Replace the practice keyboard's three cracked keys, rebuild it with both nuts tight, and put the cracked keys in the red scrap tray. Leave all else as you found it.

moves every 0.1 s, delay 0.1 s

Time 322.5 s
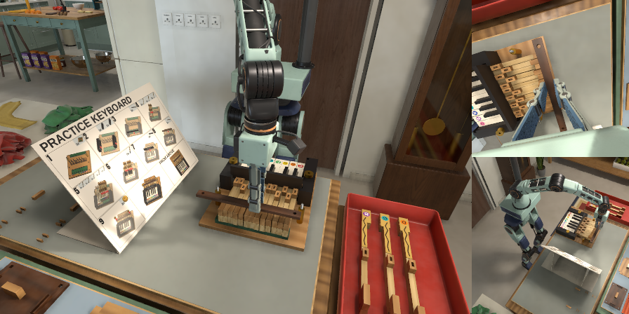C533 R516613385499600499468499405019e510497463

R516508530
R509515517
R504512507
hold
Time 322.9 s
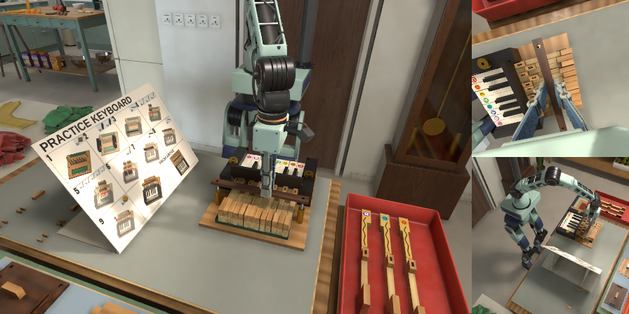C533 R521616396500600499468499405019e511493466

hold
R500500500
hold
R500502500
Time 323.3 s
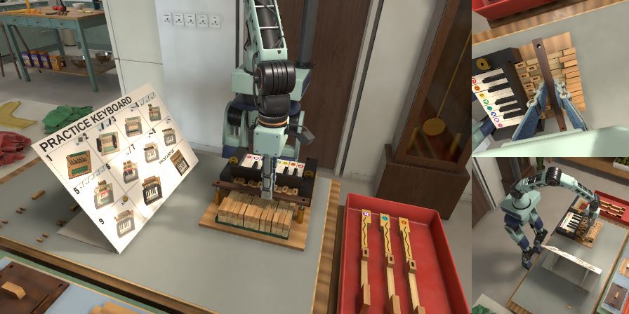C533 R522617397500600500468500405019e511493465

R500503500500499500500
R500504500
R500505500
R500505500
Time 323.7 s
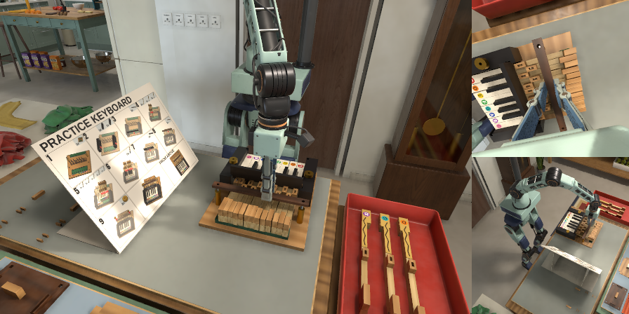C533 R522618397500600500468500405019e511494465

R500505500
R500505500
R500505500
R500505500
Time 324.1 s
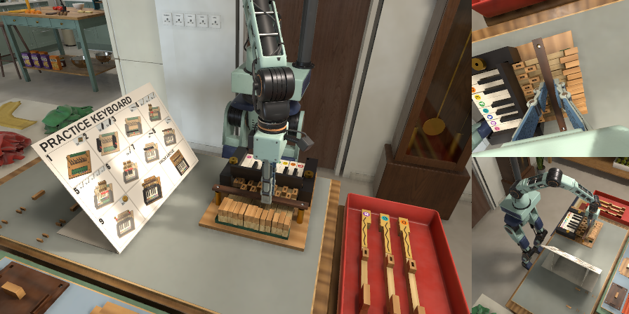C533 R522621397500600500469500405019e511495464

R500505500
hold
hold
R500500500
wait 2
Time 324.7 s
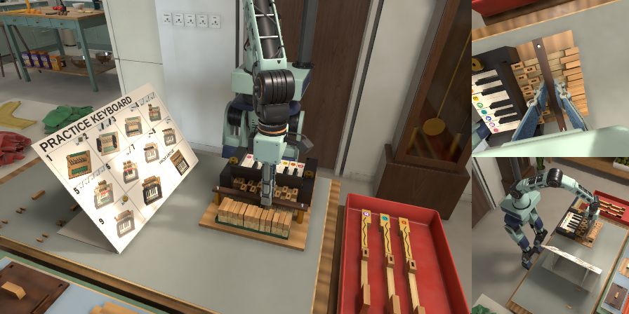C533 R522622397500600500469500405019e511496463

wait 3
R500500500500500500514
R500500500500500500511
hold
hold
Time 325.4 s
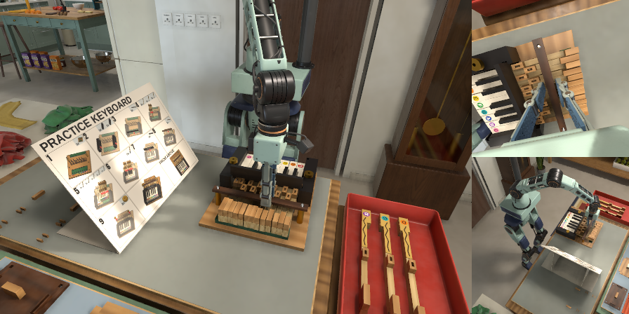C533 R522622397500600500469500405030e511496463

hold
hold
R500489500500499500500
R502477501500494500500
R509473508500479500500
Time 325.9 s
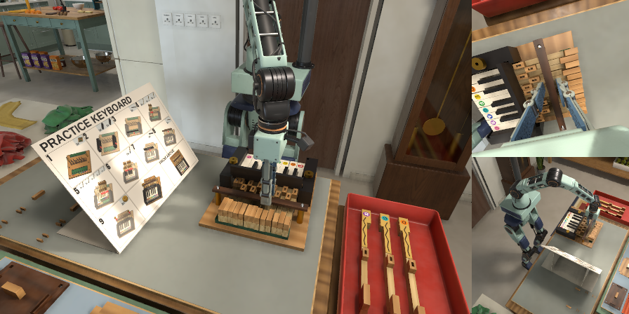C533 R522619397500600500470500405030e511495464

R518477515500464500510
R524486518500456500500
R525495519500455501500
R526499520500454501500
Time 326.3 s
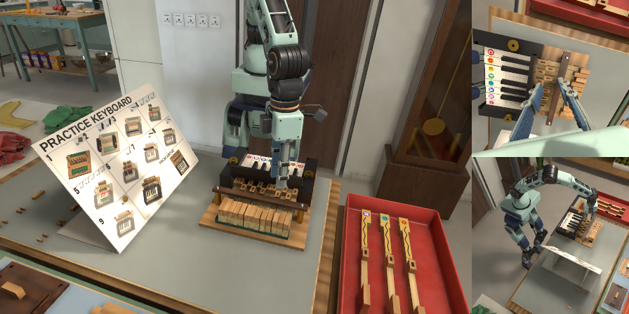C533 R531611404500600500532500405040e510487470

R525500519500454500500
R524500519500455500500
R525500520500455500500
R527500521500454500500
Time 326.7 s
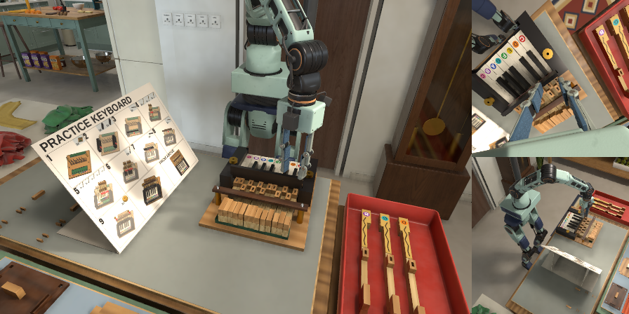C533 R542611413500600500585500448040e508486472

R528500521500455500500
R524503519500463500500
R519506515500472500500
R511505509500484500500
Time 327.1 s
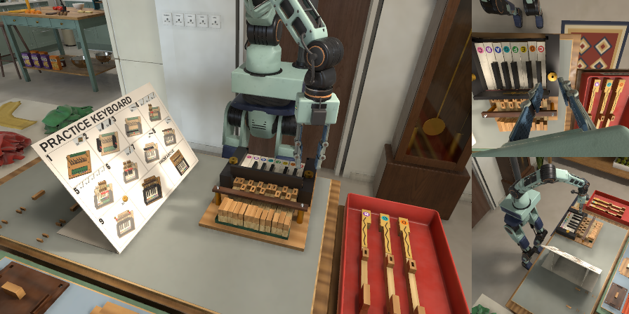C533 R552612421500600500600500503040e508486472

hold
hold
hold
R499509500
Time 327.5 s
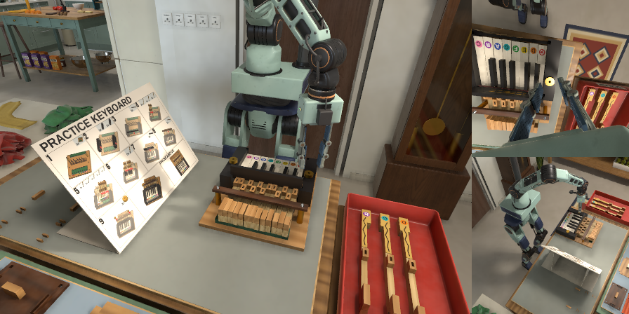C533 R553612421500600500600500507040e508486472

R499517500
R499519500501500499500
R500515499
R499509499
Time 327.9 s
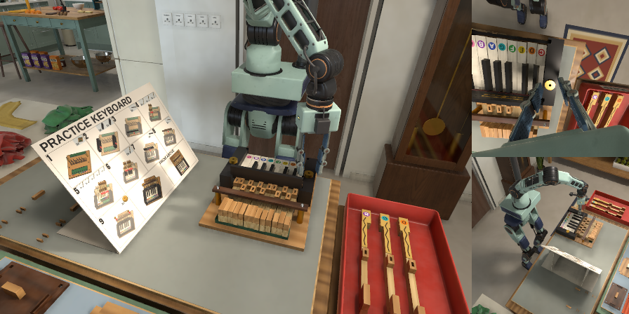C533 R553619421500600501600500507040e508489469

R500503500
hold
R500500501500500500471
hold
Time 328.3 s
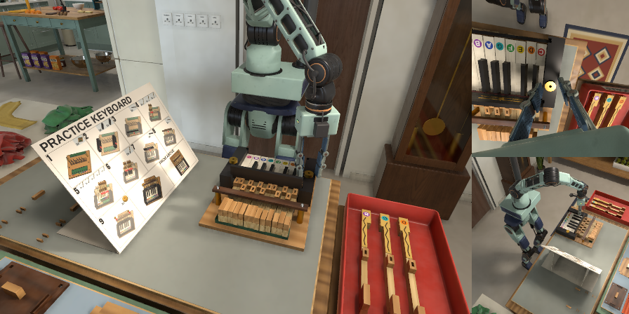C533 R553620421501600500600499507040e508491468

hold
hold
hold
hold
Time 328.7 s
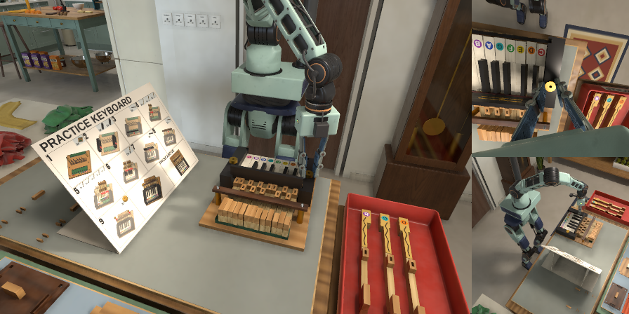C533 R553620421501600501600499507023e508491468

hold
hold
R500488500
R499477497
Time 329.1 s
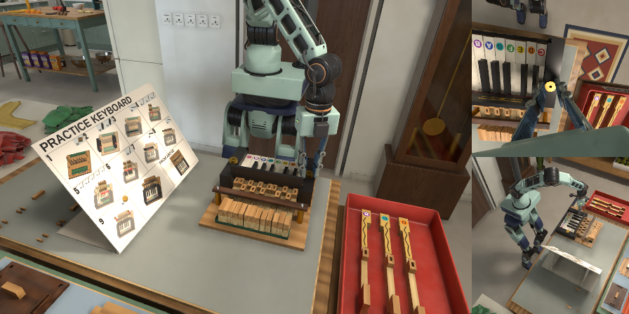C533 R553619421501600501600499507023e508490469

R494475483
R489481468500500500500
R485490457
R484497454
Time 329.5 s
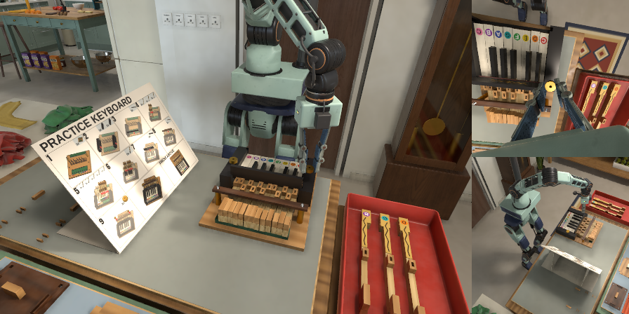C533 R549610410501600501600499507023e505492468

R484501452
R484503455
R488511468
R494518482
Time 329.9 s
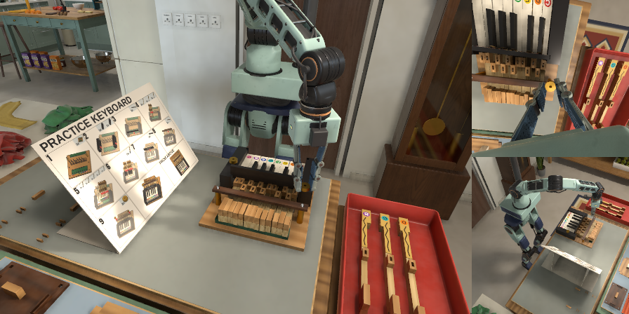C533 R542612392501600502600499507023e505503460

R498514493
hold
hold
R500499500
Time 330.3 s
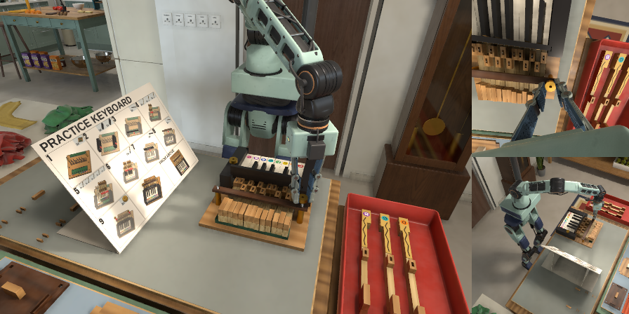C533 R542616390501600500600499507023e506505459

hold
R501501500
R501502500
R501503500
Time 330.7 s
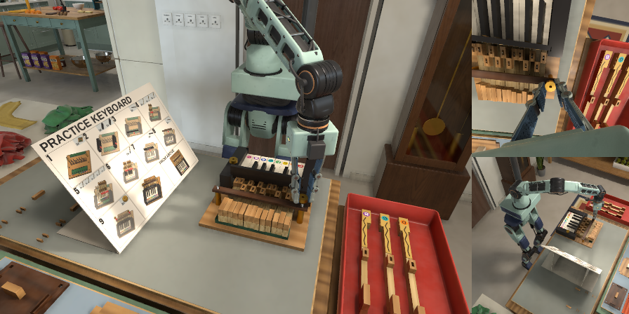C533 R542616390501600500600499507023e506506459

R501504500
R500505500
R500505500
R500504500
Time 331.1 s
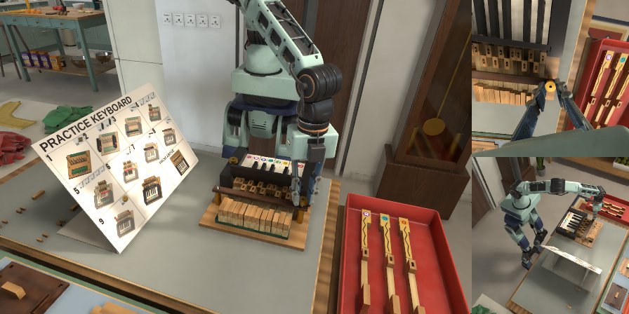C533 R542618390501600500600499507023e506507458

R500504500
R500500500
hold
hold
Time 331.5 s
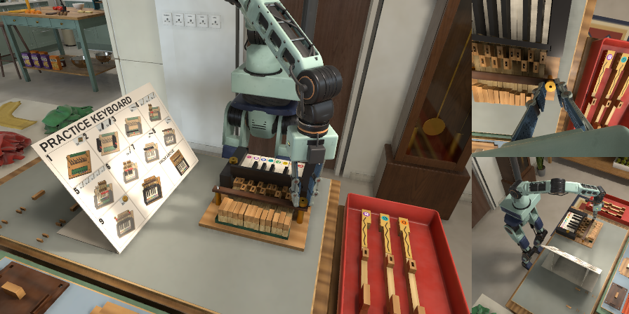C533 R542618390501600500600499507023e506507458

hold
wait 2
R500500501500507500500
R500500501500526500500
R500500501500541500500
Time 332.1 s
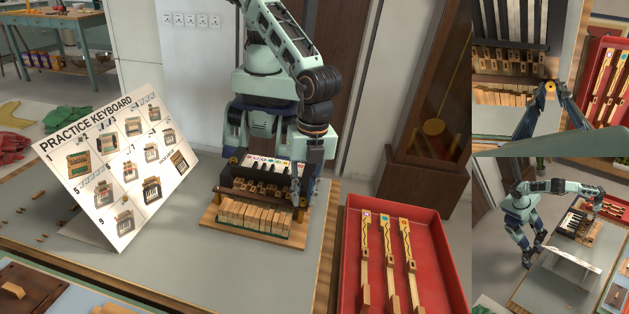C533 R542618390500600500600499490023e507506458

R500500501501547500500
R500500500501547500500
R500500500501547500500
R500500501501547500500
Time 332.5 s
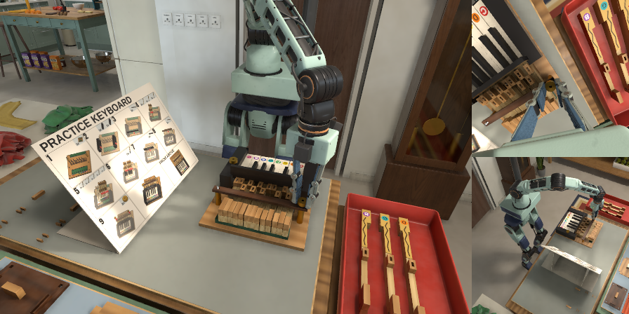C533 R542618390500600500569500428023e513502459

R500500501501547499500
R500500501501546499500
R500500501501547500500
R500500501501547500500
